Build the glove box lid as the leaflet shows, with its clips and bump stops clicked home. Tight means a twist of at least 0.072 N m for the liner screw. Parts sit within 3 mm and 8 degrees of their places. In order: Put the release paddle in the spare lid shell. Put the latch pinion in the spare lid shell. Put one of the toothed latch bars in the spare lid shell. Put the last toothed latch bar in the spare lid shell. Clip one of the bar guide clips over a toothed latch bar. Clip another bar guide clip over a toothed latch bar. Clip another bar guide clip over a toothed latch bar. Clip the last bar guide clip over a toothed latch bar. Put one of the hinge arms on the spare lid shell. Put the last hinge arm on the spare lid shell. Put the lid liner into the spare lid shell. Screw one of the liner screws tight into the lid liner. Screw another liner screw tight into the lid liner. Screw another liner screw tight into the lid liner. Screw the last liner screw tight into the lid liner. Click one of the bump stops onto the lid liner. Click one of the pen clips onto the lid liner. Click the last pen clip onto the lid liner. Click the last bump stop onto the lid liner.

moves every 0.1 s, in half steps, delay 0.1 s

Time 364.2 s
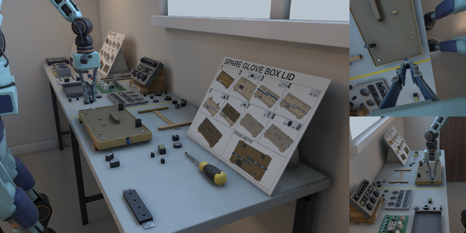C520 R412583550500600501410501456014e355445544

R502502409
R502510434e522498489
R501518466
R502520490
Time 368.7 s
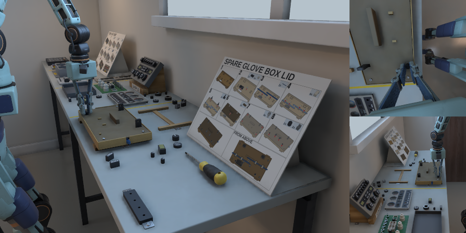C520 R413591532500600500420500440015e367446541

hold
R500500500
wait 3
R500500500500500500510
hold
hold
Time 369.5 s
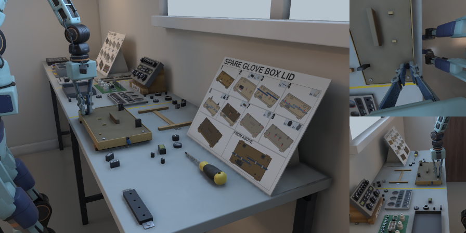C520 R413591532500600500420500440017e367446541

hold
hold
hold
R500490500
R502476500
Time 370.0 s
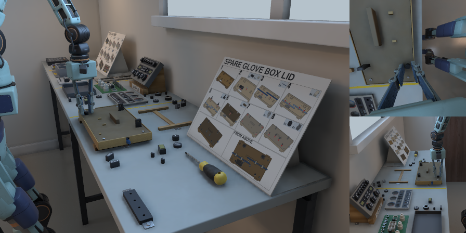C520 R413590532500600500420500440025e366445541

R511464506500492500500
R528460515498484500500
R558470530498472500500
R584482544498458500500
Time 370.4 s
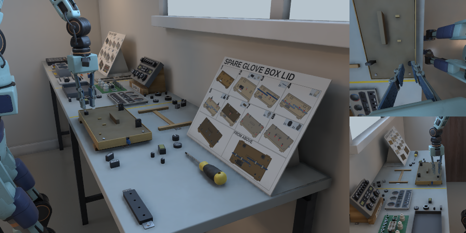C520 R417583535500600499425500433025e364444539

R601492551498446498500
R607498553499438496500
R609500554499434496500e558542531
R611502556499430496500
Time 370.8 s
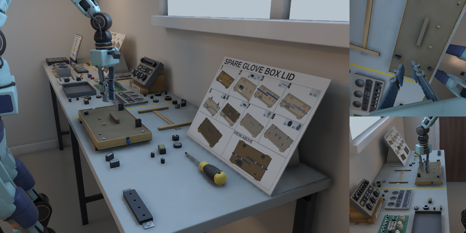C520 R440581545502600498460499409025e376452547

R608502558499428494500
R611500556501426494500
R613500556501426494500
R613500556503428492500
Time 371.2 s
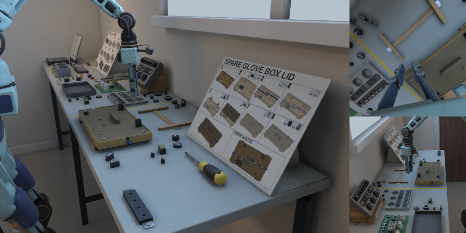C520 R464581557505600498513498401025e391462549

R613500556503430492500
R611502556503434492500
R605512553503442494500
R594522547505452495500
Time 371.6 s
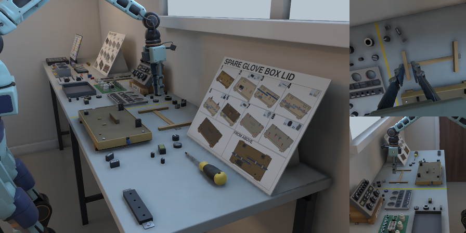C520 R488582569508600503560497420025e407477547

R566538533505464497500e551578498
R535548520503476496500e530556501
R515542510e514530500
R506524503e506512501
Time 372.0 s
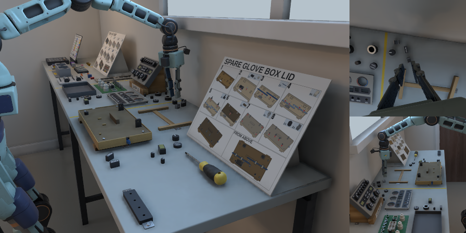C520 R500590576508599506577498437025e416491546

R500512500502500498500e500502502
hold
hold
hold
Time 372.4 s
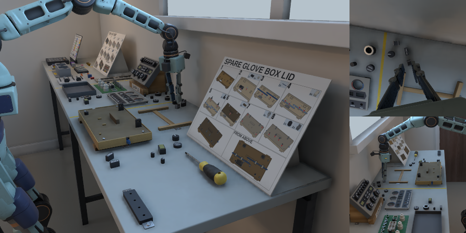C520 R500592576509599507578497437025e416491546

hold
R502504500
R502508498
R507516497
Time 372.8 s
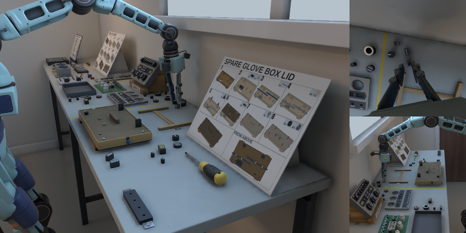C520 R501593576509599507577497437025e416492546

R511520498498498500500
R508524499
R504526501
R502518500
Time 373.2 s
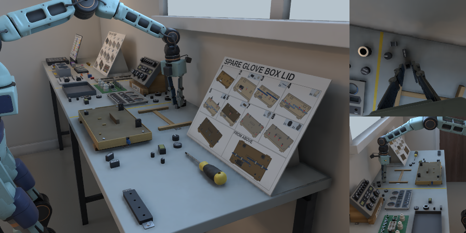C520 R502598575509599506578497438025e418496546

R500512500
hold
hold
hold
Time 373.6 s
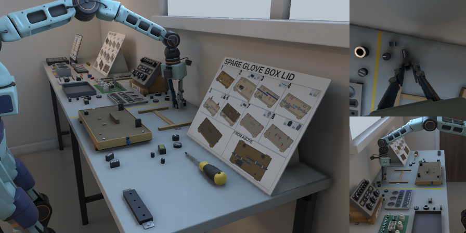C520 R502600575509599506578497438025e418497546

R500500500500500500475
hold
hold
hold
hold
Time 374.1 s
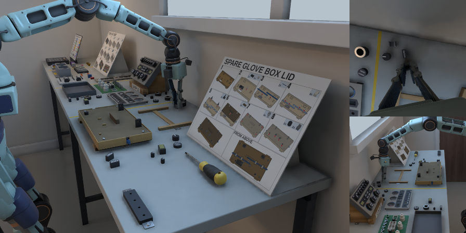C520 R502600575509599506578497438014e418497546

hold
hold
hold
R500490502
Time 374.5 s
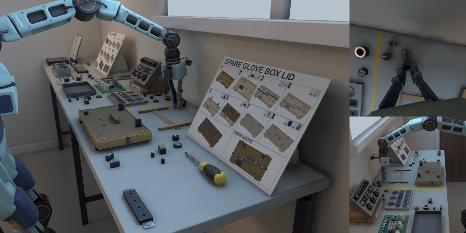C520 R502600575509599506578497438013e418497546

R500478500
R496458497500502500500
R489442490500504500500
R472432469500506500500
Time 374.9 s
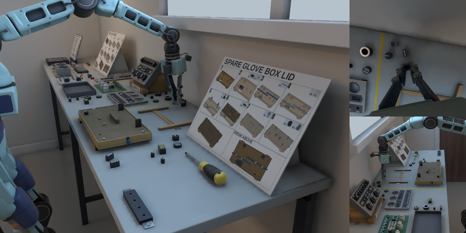C520 R501591575510599506577497436013e416491546

R454436446500510502500
R433456423500514502500
R421480410498516502500
R416496406498516502500
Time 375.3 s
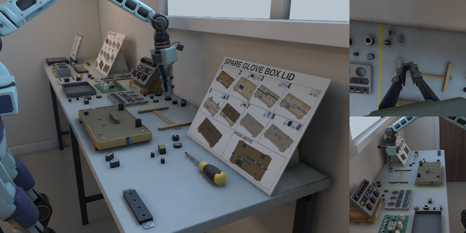C520 R488582559511599506571497429013e405469541

R414500405498516502500e450432472
R414502403498518502500e452440470
R414502403498518502500e457446467
R416502404499518504500e459452463
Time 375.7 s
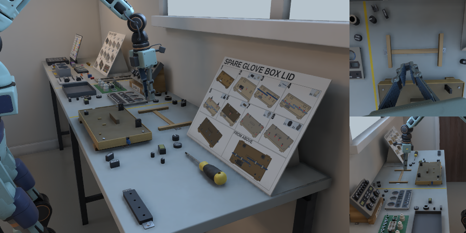C520 R469582539512599504561496421013e394455533

R416500404499518504500
R416500406498516502500
R416500404498516502500
R419500410498514502500
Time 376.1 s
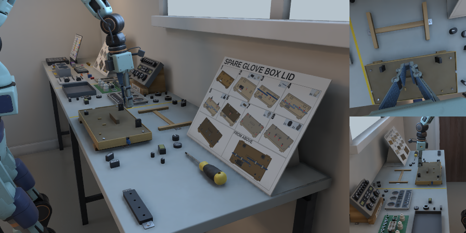C520 R450582518512599503550497414013e385445523

R428502418498512502500
R442504432498510502500
R457510451
R478516474500502502500
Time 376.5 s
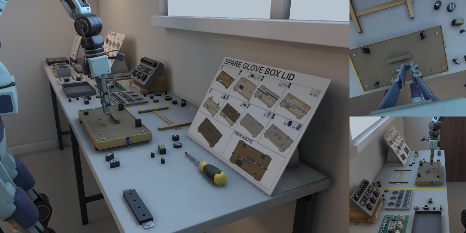C520 R437582503511599502544496410013e380441514

R495518493
R500514500
hold
hold
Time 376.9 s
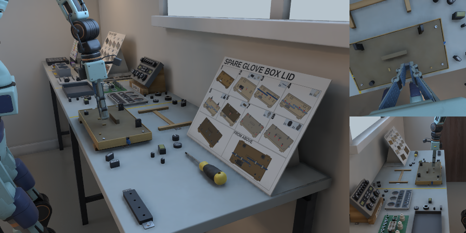C520 R436585502511599501544497410013e382442514

hold
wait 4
R500504500
R500506500
R498508500
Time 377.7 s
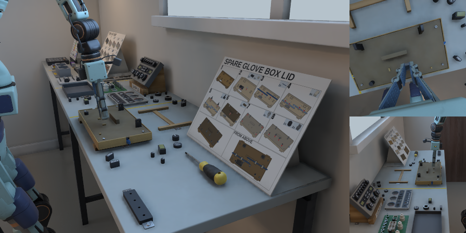C520 R436586503511599502544497410013e383442514

R498510500
R498510500
R498508500
R498508498
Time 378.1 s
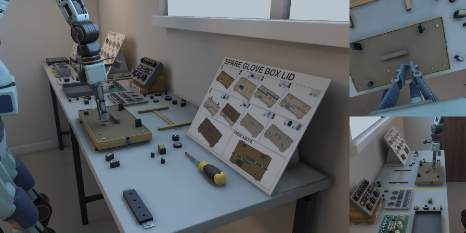C520 R436588502511599502544497410013e384443514

R500508498
R500508500
R500508502
R500508502
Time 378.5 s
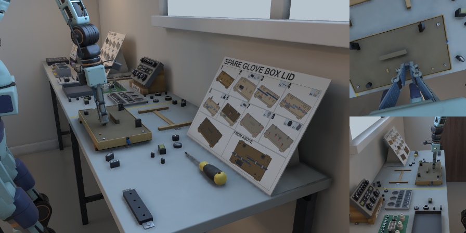C520 R436589502511599502544497410013e386444514

R500506500
hold
hold
hold
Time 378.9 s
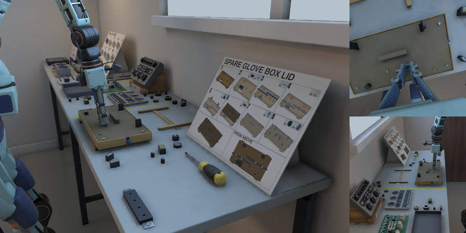C520 R436591502511599502544497410013e387444513

R500500500500500500510
R500500500500500500508
hold
hold
hold
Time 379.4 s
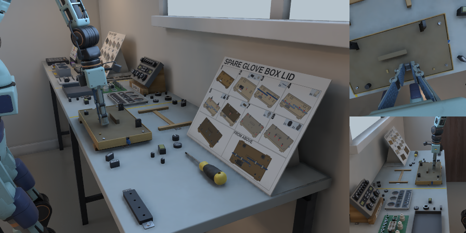C520 R436591502511599502544497410022e387444513

hold
R502500500499500506500
R502500500498500512500
R504502501498500514500
R504502501498500514500
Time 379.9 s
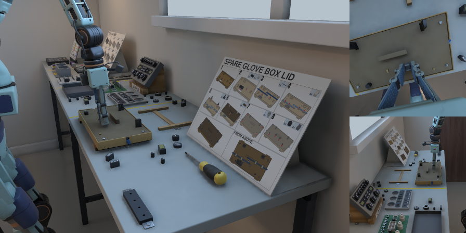C520 R436591502504600501544499410022e389446517

R502500500496500510500
hold
R498500500500500500500
R498500500500500500479
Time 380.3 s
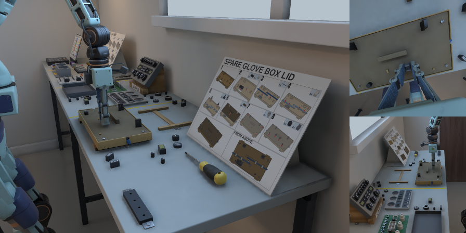C520 R436591502500600499544499410022e390447519

R500500500
hold
hold
hold
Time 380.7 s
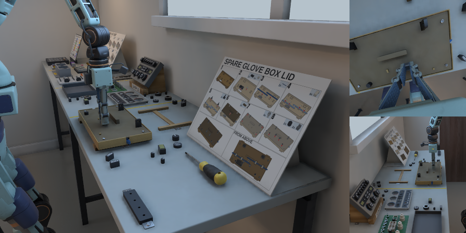C520 R436591502500600499544499410014e390447519

hold
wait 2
R500506500
R500510500
R500516500
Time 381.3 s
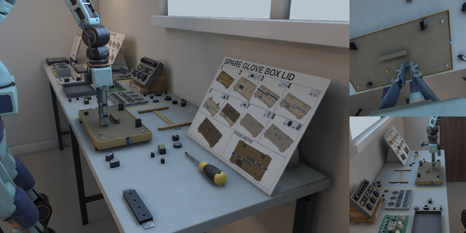C520 R436591502500600499544499410013e391447519

R500520500
R500520500500500500500
R500518500
R500512500
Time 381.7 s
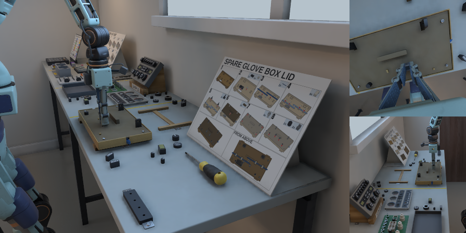C520 R436591502500600499544499410013e391447519

R500508500
R500504500e501502504
R500502500e501502504
Re502500502
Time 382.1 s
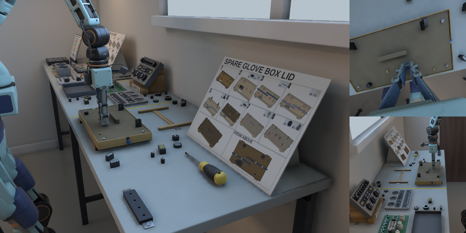C520 R436591502500600499544499410013e390448519

hold
hold
R500498500
R500496500
hold
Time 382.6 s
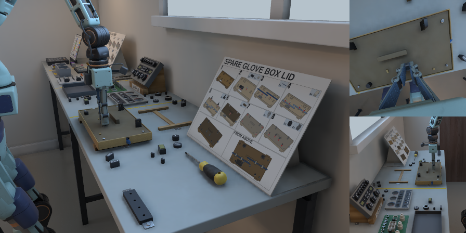C520 R436591502500600499544499410013e390447520

hold
hold
R500500500
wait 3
R500500500500500500510
R500500500500500500509
hold
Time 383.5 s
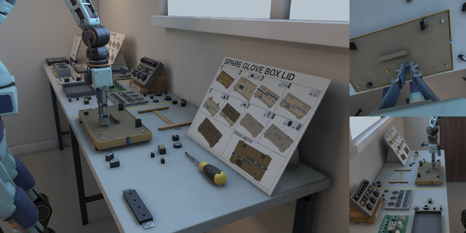C520 R436591502500600499544499410019e390447520

hold
hold
hold
R500488500
R502474502
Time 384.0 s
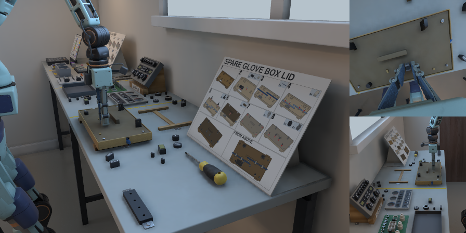C520 R436590502500600499544499410022e390447519

R506462511502500498500
R518458525502498498500
R538468551501496496500
R558482578501496494507
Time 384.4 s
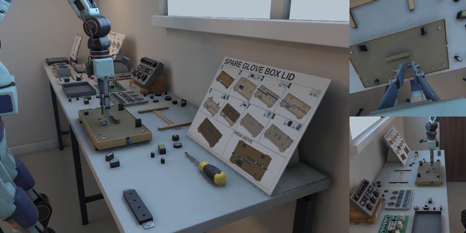C520 R441582508502600500545499411023e384444521

R570494594503494494500
R575498601505492493500
R577500601506492491500
R577502601506492489500e524532542
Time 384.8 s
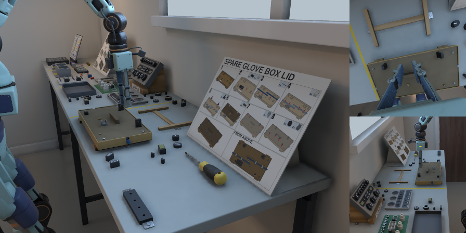C520 R457581529507600502550499413030e389450529

R577502601508492489500e524534542
R575500601508490489500
R577500601508490487500
R577500599506492487500
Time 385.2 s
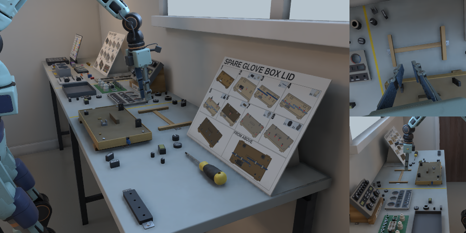C520 R474581551514599508555499417030e395458538

R577500601508492489500
R575500601508492489500
R577500599508492489500
R577502599508492489500
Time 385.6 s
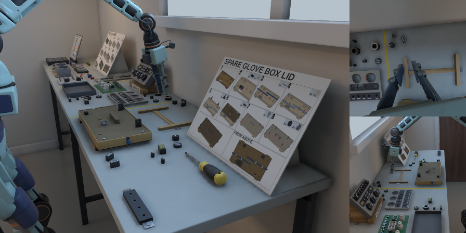C520 R491581574520597513560498420030e402470546

R574510595507494491500
R565522585506494491500
R547538558505496493500
R528546531505498495500
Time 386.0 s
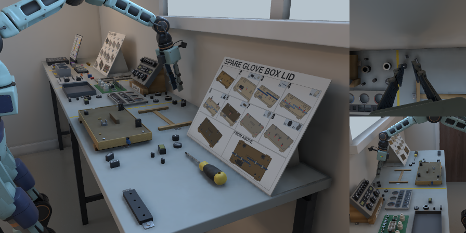C520 R504586592524596517564497423030e410487551

R515540510
R506528501
R502514498
hold
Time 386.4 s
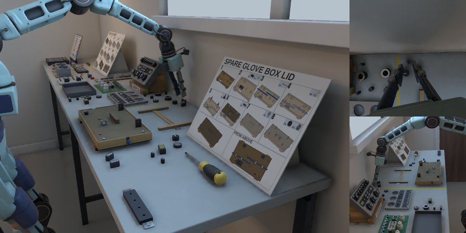C520 R506592593525595518564498423029e412491551

hold
hold
R500500500
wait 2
R504504501
R506510499
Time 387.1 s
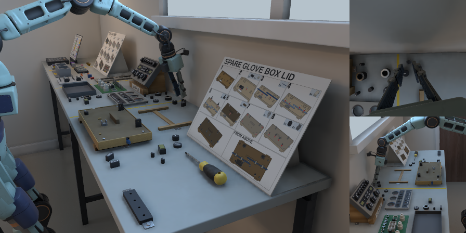C520 R506592593526595518564498423030e412492551

R511514498
R512516498500502500500
R508518499
R506518503
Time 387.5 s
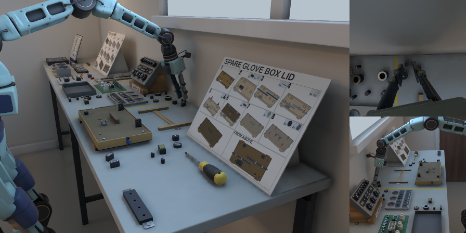C520 R508596593526595518563498423030e414496551

R503514505
R504514503
R504510503
R502508502
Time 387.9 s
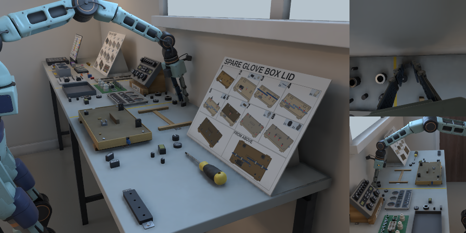C520 R509599594526595518563498423030e415499551

hold
R500502500
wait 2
R500500500500500500471
hold
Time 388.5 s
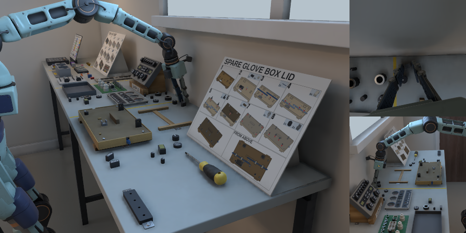C520 R509600594526595518563498423030e415499551

hold
hold
hold
hold
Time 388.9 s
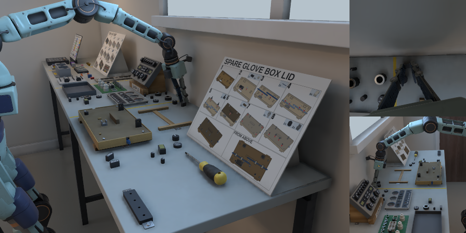C520 R509600594526595518563498423020e415499551

hold
hold
R500490500
R500478500e493488503
R498458498500494500500e488474498
